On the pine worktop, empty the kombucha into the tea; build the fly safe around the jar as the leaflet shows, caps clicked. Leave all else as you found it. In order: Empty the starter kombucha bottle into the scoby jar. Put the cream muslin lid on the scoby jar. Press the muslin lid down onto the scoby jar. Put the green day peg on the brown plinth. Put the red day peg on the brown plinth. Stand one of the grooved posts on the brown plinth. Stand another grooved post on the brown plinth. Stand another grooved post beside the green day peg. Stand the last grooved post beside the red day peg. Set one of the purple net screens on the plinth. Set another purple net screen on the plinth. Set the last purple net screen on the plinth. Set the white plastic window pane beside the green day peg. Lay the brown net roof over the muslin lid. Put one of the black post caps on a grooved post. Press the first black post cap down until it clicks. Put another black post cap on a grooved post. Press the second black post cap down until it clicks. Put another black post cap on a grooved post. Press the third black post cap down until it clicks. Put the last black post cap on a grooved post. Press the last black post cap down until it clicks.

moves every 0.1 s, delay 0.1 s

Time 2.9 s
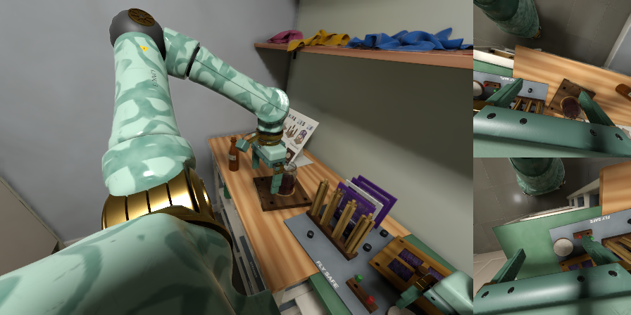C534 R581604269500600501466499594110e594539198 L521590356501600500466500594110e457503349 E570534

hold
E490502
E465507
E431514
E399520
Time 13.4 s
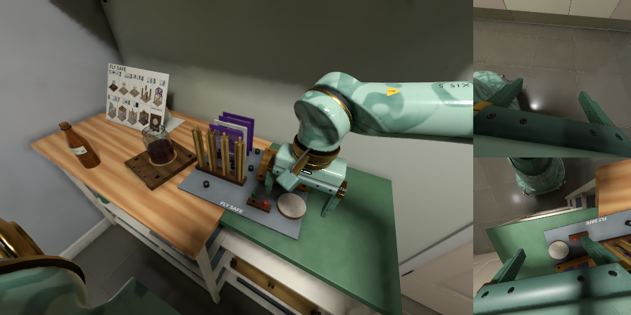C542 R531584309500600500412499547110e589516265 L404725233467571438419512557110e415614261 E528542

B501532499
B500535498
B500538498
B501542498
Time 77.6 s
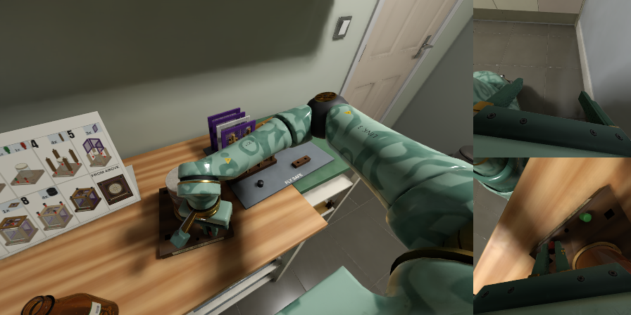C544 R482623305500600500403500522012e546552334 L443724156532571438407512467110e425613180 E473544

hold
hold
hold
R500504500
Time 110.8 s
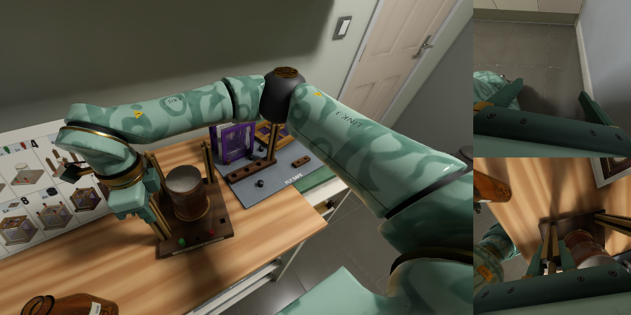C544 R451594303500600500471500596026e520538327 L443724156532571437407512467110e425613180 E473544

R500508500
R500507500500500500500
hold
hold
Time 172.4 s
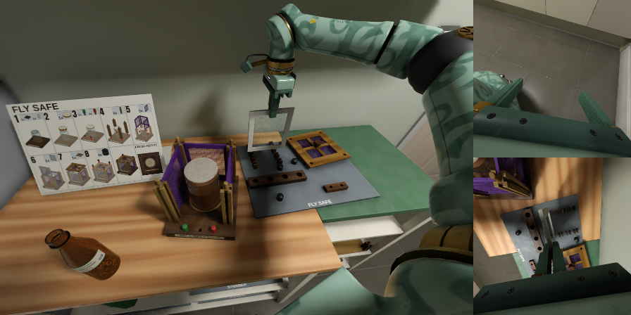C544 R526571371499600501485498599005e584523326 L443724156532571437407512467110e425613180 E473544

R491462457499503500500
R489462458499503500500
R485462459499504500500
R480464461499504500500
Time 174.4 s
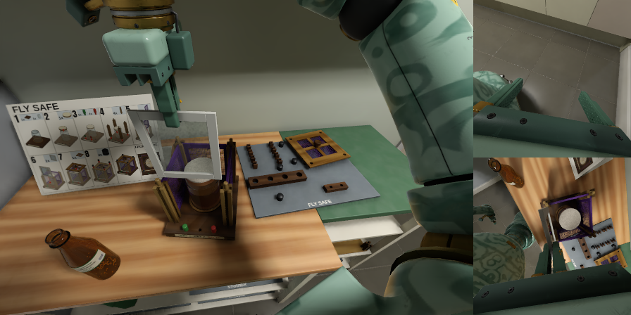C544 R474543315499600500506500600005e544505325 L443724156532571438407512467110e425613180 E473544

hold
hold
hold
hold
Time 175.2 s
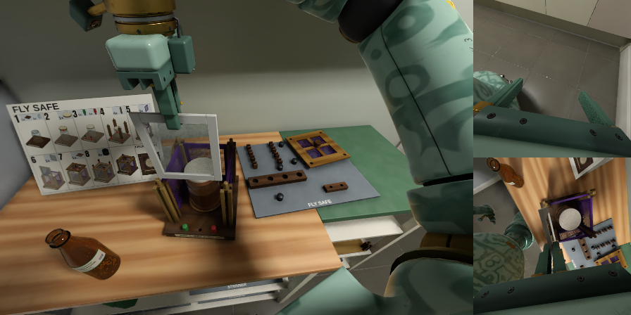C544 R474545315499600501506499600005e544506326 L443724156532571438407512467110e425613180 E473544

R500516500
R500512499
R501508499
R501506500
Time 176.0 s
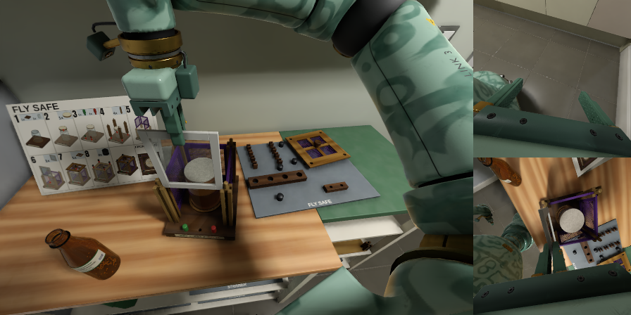C544 R474552315499600500506500600005e545510328 L443724156532571437407512467110e425613180 E473544

hold
R500505500500500500508
R500512500
R500523500
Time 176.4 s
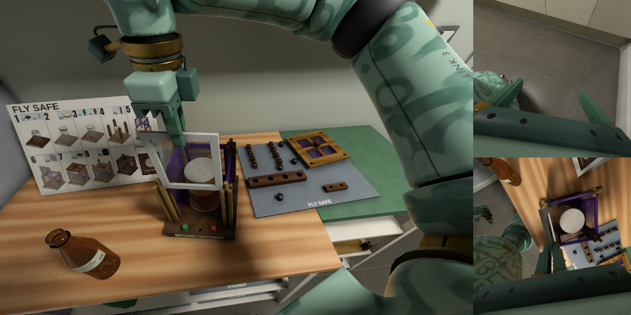C544 R474554315500600500506500600006e545512329 L443724156532571438407512467110e425613180 E473544

R500530499e498522508
R501535499
R500536499
R500536499
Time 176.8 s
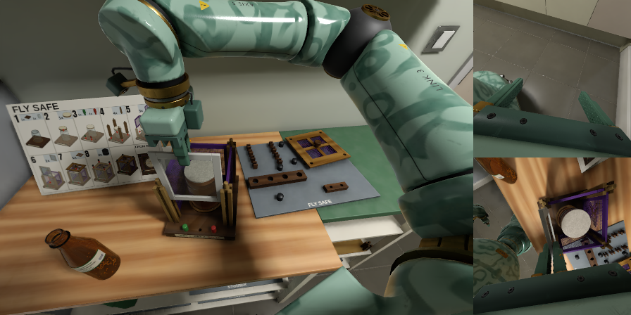C544 R474568315499600500506500600006e545521332 L443724156532571437407512467110e425613180 E473544

R500536499
R501536500
R500535500
R500529500
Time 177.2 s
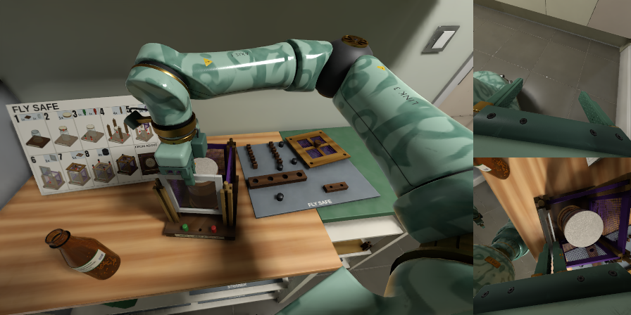C544 R474584315500600500506500600006e544530334 L443724156532571437407512467110e425613180 E473544

R500522499
R501515500
R501509500
R500504500
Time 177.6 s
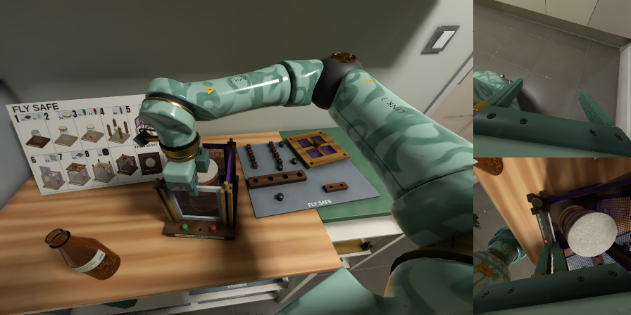C544 R474591315499600500506500600006e544534334 L443724156532571438407512467110e425613180 E473544

R500501499500500500508
hold
hold
hold
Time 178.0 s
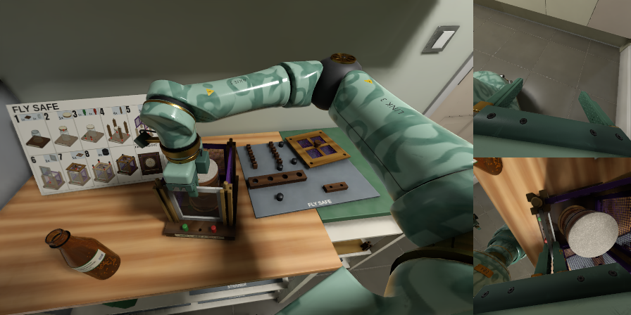C544 R474591315499600501506499600006e544535334 L443724156532571438407512467110e425613180 E473544

hold
R500500500500500500490
R501500500500500500514
hold
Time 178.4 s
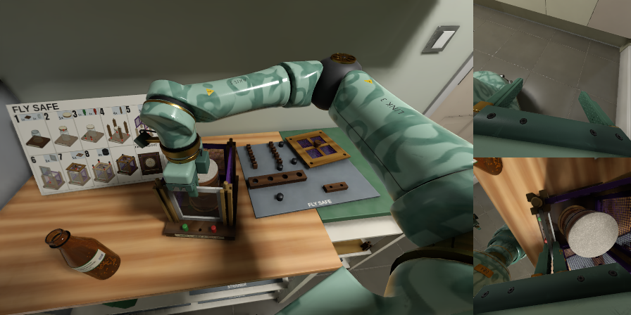C544 R474591315499600501506499600020e544535334 L443724156532571438407512467110e425613180 E473544

hold
hold
hold
R500499500
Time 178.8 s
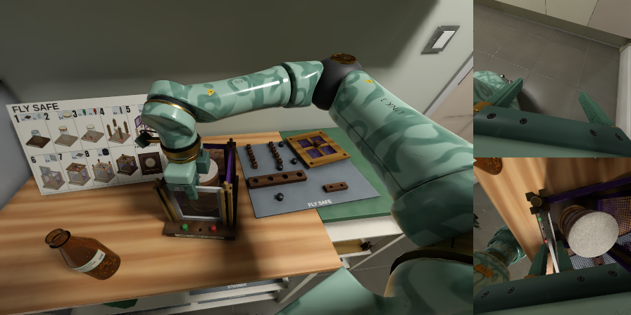C544 R474591315499600501506500600020e544535334 L443724156532571438407512467110e425613180 E473544

hold
hold
R500494499
R500488500
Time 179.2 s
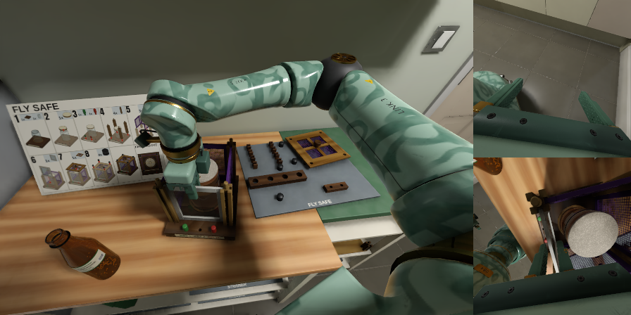C544 R474591315499600501506499600020e544534334 L443724156532571437407512467110e425613180 E473544

R500481500
R502476501500501500500
R508475506500506499500
R514478511501511499526
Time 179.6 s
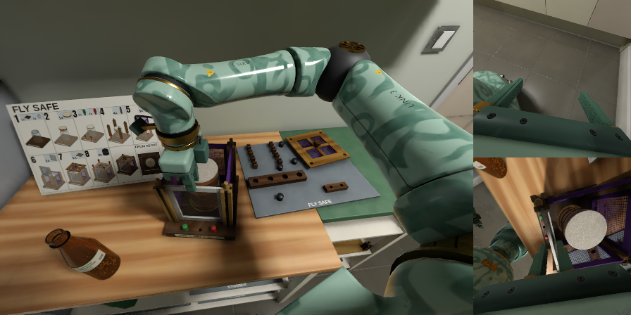C544 R476581316500600501509499600020e546529334 L443724156532571438407512467110e425613180 E473544

R519483516501516499500
R522487518502518499500
R524491519502519498500
R525493519502519498500
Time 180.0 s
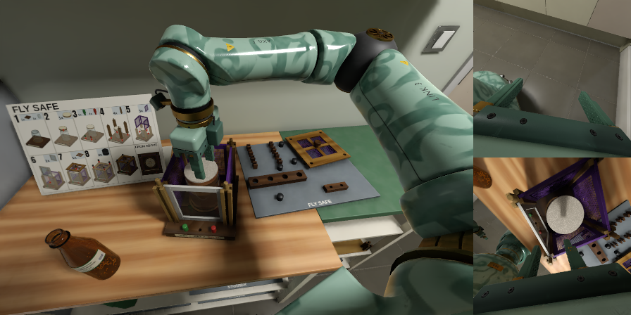C544 R484576323502600503534497594046e555525333 L443724156532571438407512467110e425613180 E473544

R525495520502519499500
R526497520503519499500
R528500521503518499500
R529501522503518499500
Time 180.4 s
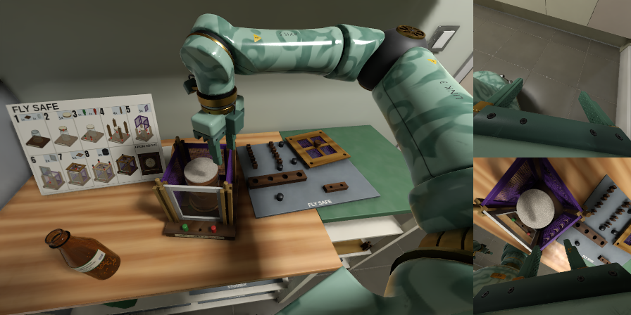C544 R496574332504600505558494581046e566525332 L443724156532571438407512467110e425613180 E473544

R531503523503519499500
R533505525503519500500
R535508526503518500500
R536509526503518500500
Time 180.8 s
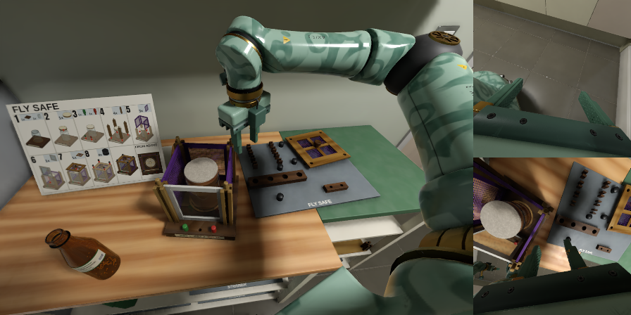C544 R509577343505600508578491562046e578527330 L443724156532571438407512467110e425613180 E473544

R537510527503519500500
R538512528503519499500
R540514529503519499500
R540514529504518500500
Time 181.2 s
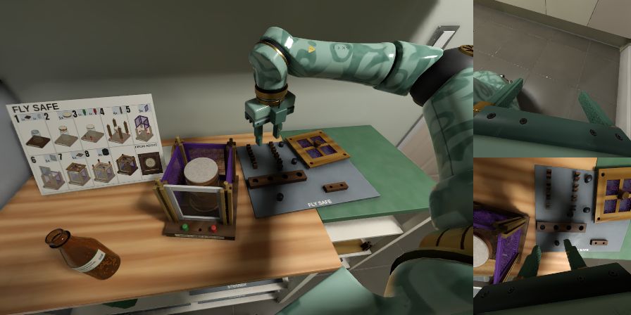C544 R526582354508599510592489537046e590531326 L443724156532571438407512467110e425613180 E473544

R539515529504518500500
R538515528504518500500
R537515527504519501500
R537516527504519501500
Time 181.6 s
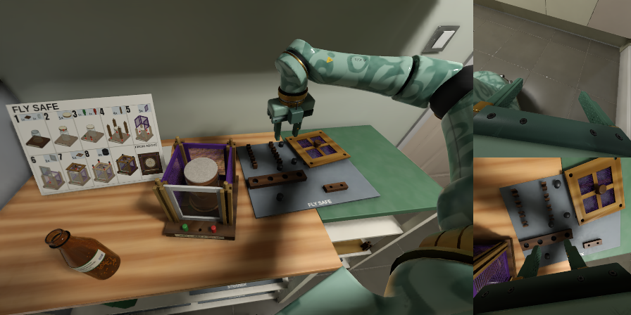C544 R542588366510599512599489511046e598536321 L443724156532571438407512467110e425613180 E473544

R537516526505519501500
R535516526505518500500
R534516525505518500500
R533516524504518501500
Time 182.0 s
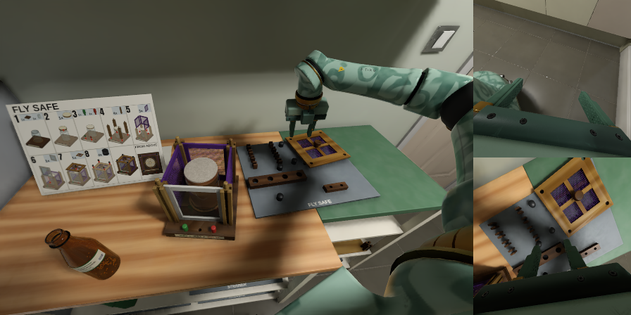C544 R557596377513598515598490482046e602539318 L443724156532571438407512467110e425613180 E473544

R532517523505518502500
R532517522505518501500
R531518522505518501500
R530518522505518502500
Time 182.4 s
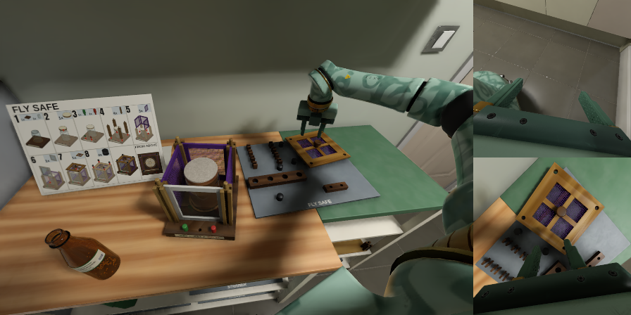C544 R569602386515598517591493460046e603542318 L443724156532571438407512467110e425613180 E473544

R528519521505517502500
R526518518505515501500
R520517515504512501500
R514514511503509501500
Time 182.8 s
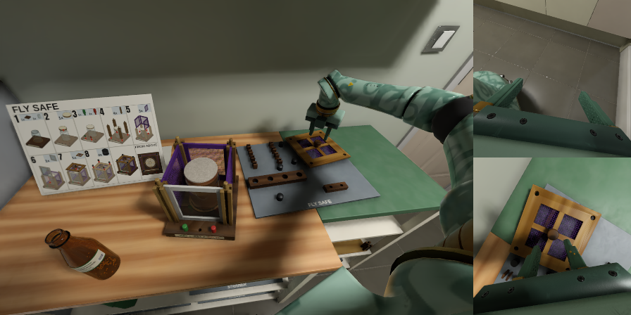C544 R582611395516597519578499437046e602546319 L443724156532571438407512467110e425613180 E473544

R509511507502506500500
R504508503501503500500
hold
hold
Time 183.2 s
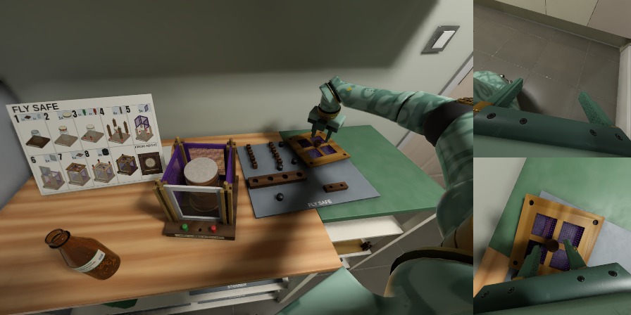C544 R585615397517597520574501433046e600548319 L443724156532571437407512467110e425613180 E473544

hold
hold
hold
R501504500
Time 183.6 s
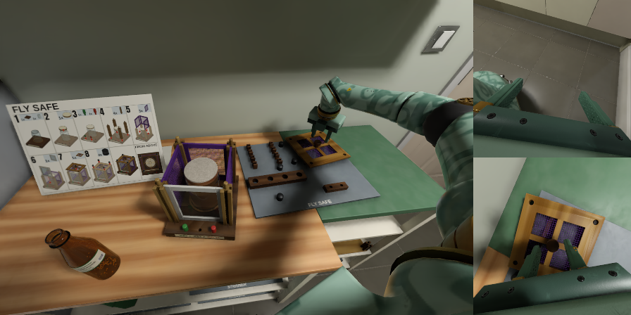C544 R585615397517597520574501433046e600548319 L443724156532571437407512467110e425613180 E473544

R501509501
R500516501
R500519500500500501500
R500516499
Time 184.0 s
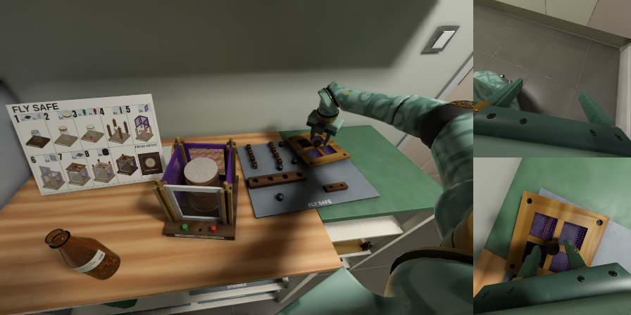C544 R585620397517597520574501433046e600549320 L443724156532571437407512467110e425613180 E473544

R500510500
R500505500
hold
hold
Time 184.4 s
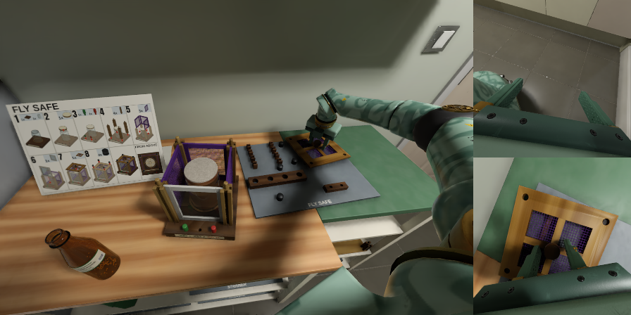C544 R585624397516597520574501433046e599552320 L443724156532571437407512467110e425613180 E473544

R500499500500500500460
R500499500500500500460
R500499500500500500463
hold
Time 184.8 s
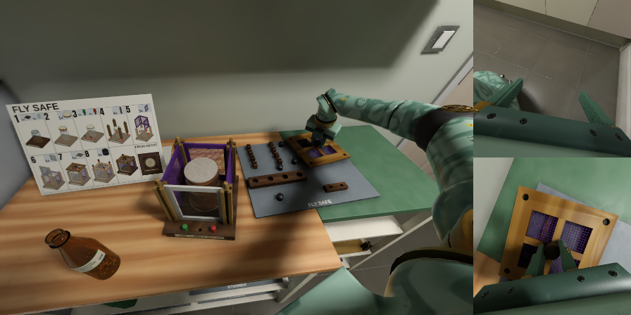C544 R585624397516597520574501433027e599552320 L443724156532571437407512467110e425613180 E473544

hold
hold
R500495499
R499490499
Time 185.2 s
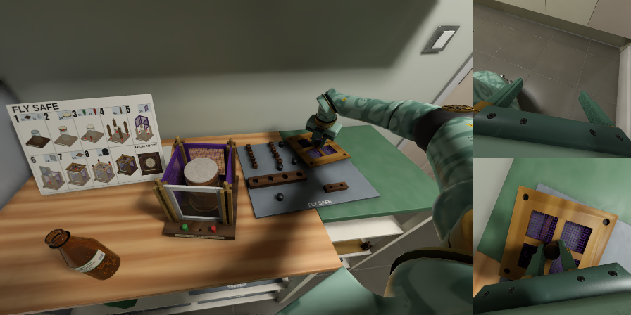C544 R585624397516597520574501433027e599552320 L443724156532571437407512467110e425613180 E473544

R495486497
R490484494500501500500
R481479489500502500500
R473475484500503500500
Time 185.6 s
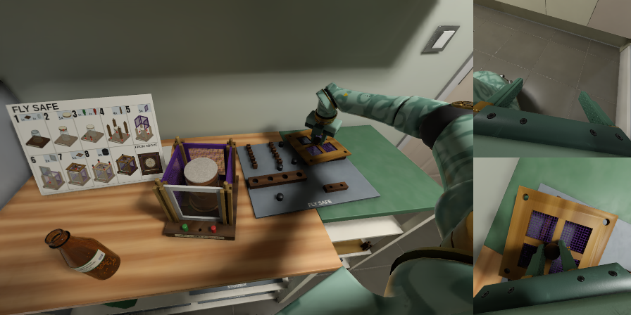C544 R582618395517597520573501432027e600550319 L443724156532571437407512467110e425613180 E473544

R466471480500504500500
R462469478500504500500
R459468476499504500500e496486503
R459469476499504500500e492486506
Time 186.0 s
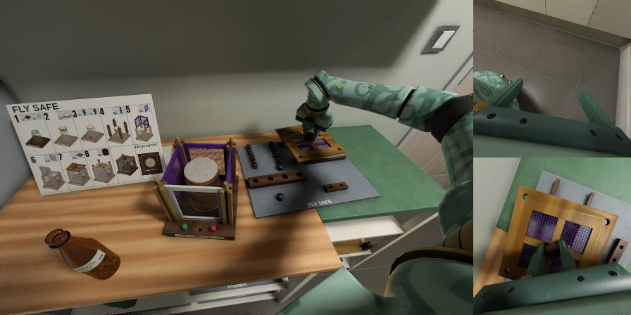C544 R565604386518597519569501428027e601544319 L443725156532571437407512467110e425614180 E473544

R459469476499504500500e489487508
R459470475499505500500
R459469475500505500500
R458469475500505500500
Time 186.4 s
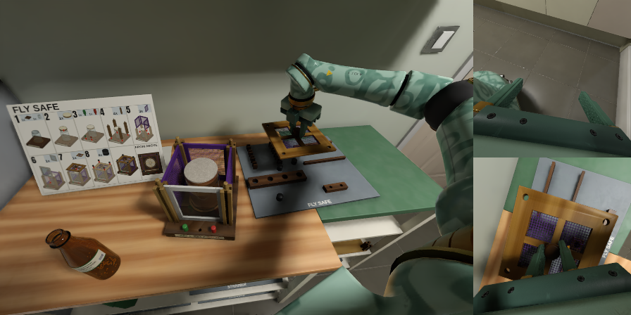C544 R551593377519597517565501424027e598540322 L443725156532571438407512466110e426614181 E473544

R458470474499505500500
R458471474499506500500
R459472473499506500500
R458472472500507500500
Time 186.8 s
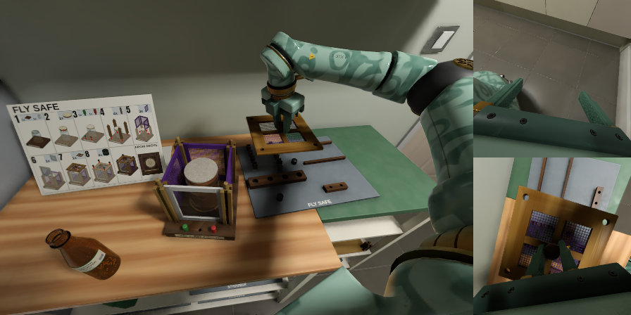C544 R531579365521597515558501418027e586533328 L443725156532571437407512467110e426614181 E473544

R457475472500507500500
R456479472500506500500e463481509
R454484472499505500500e460481507
R453486473500504500500
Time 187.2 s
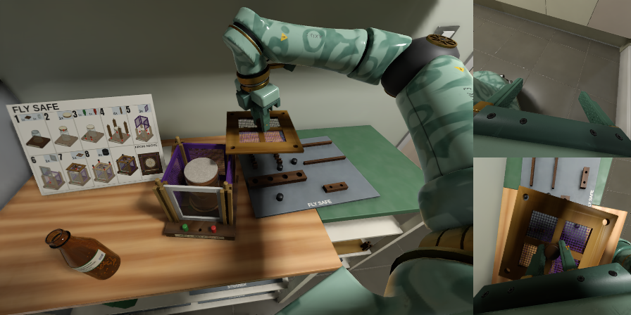C544 R515571355522597514551500414027e575527331 L443724156532571437407512467110e425613180 E473544

R452490474500503500500
R451493474500503501500
R451496475e454493499
R453499477500501500500e455494496
